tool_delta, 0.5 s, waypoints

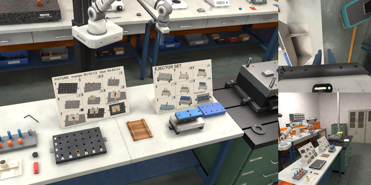R 207 826 1568, 0 100 0, -38 0 93, 20. Base. Camera 1150, 5 63 78, 100 -8 0

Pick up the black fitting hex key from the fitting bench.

R501500499500500499500 B514500500
